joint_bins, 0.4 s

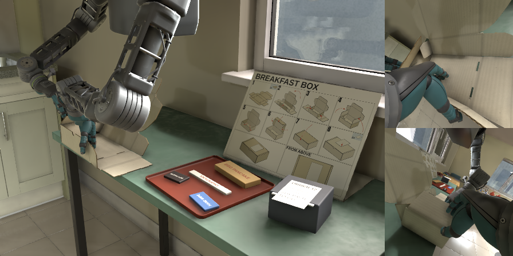R joints -29 65 -10 112 112 -73 -98, 197 -276 906, -26 28 -92, -21 92 34, 40, tips 15 19 125, 21 74 126, 4 74 125, -12 75 121. L joints 29 13 -89 102 43 -69 -37, 180 -104 830, 13 18 -98, 52 83 22, 96, tips 16 9 122, 21 -104 125, 4 -106 125, -13 -107 122. Torso joints 482. Base. Camera 507 1123 1330, -48 -81 -33, -86 51 0

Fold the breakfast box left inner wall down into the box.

116 128 136 126 136 130 117 88 128 133 128 128 122 128 128 123 127 128 123 128 128 128 128 128 128 128 128 224 128 128 128 128 128 128 128 128 128 128 128 128 128 128 128 128
